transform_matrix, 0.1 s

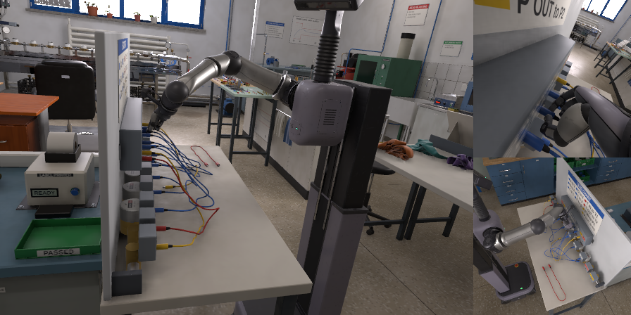R 628 -95 1034, 46 7 -89, -6 -99 -11, 1, tips 14 29 91, 15 47 93, 6 38 53, -9 36 47. Base. Camera 648 1033 1352, -28 -90 -32, -96 26 10
matrix: 0.887 -0.056 0.458 0.628 -0.099 -0.993 0.070 -0.095 0.451 -0.107 -0.886 1.034; gripper: 0.001; thumb: 0.014 0.029 0.091; index: 0.015 0.047 0.093; middle: 0.006 0.038 0.053; ring: -0.009 0.036 0.047
base: 0.000 0.000 0.000

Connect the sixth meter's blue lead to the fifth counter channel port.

matrix: 0.887 -0.058 0.457 0.626 -0.100 -0.993 0.069 -0.095 0.450 -0.107 -0.887 1.034; gripper: 0.000; thumb: 0.014 0.032 0.089; index: 0.016 0.044 0.091; middle: 0.006 0.037 0.053; ring: -0.009 0.036 0.048
